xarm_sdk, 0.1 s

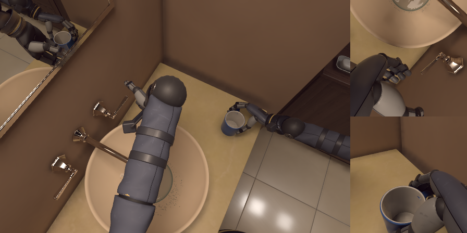R 696 -97 886, 12 63 -77, 99 -2 14, 72, tips 15 -3 124, 21 85 126, 4 84 125, -12 97 123, -28 103 103. L 762 260 1175, 82 40 -41, 32 27 91, 62, tips 15 -8 124, 21 -85 125, 4 -86 125, -12 -87 121, -28 -88 109. Camera 417 266 1784, 37 -14 -92, -30 -95 3
right.set_servo_cartesian([695.9, -96.9, 886.3, 169.5, -38.4, 95.6])
right.set_gripper_position(639)
right.move_thumb(14.6, -2.8, 124.2)
right.move_index(20.8, 85.1, 125.6)
right.move_middle(3.8, 83.6, 125.4)
right.move_ring(-12.0, 97.1, 122.5)
right.move_little(-28.0, 102.9, 103.0)
left.set_servo_cartesian([762.2, 260.1, 1174.7, 114.3, 5.3, 118.6])
left.set_gripper_position(552)
left.move_thumb(15.1, -8.1, 124.1)
left.move_index(20.8, -85.3, 125.4)
left.move_middle(4.4, -85.7, 124.9)
left.move_ring(-12.2, -86.6, 121.1)
left.move_little(-27.6, -88.1, 109.4)

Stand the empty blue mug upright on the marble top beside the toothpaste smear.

right.set_servo_cartesian([695.8, -97.0, 885.2, 169.7, -38.4, 95.5])
right.set_gripper_position(647)
right.move_thumb(14.6, -3.8, 124.2)
right.move_index(20.8, 86.1, 125.6)
right.move_middle(3.8, 85.6, 125.4)
right.move_ring(-12.0, 98.1, 122.5)
right.move_little(-28.0, 102.8, 103.1)
left.set_servo_cartesian([762.2, 260.3, 1174.7, 114.3, 5.3, 118.6])
left.move_thumb(15.1, -8.4, 124.1)
left.move_index(20.3, -85.7, 125.5)
left.move_ring(-12.2, -86.5, 121.1)
left.move_little(-27.3, -87.5, 109.3)
